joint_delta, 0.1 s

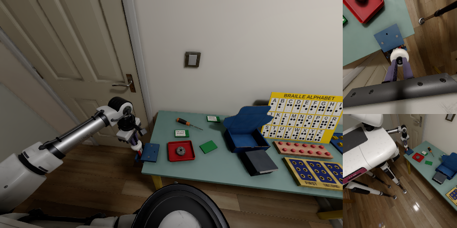R joints -105 98 86 128 -98 -88 -105, 526 247 159, 0 0 -100, -99 13 0, 15. Torso joints 639. Base. Camera 251 14 654, 70 12 -70, 17 -99 0

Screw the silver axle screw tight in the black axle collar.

R499518512500492521213500 B500500500
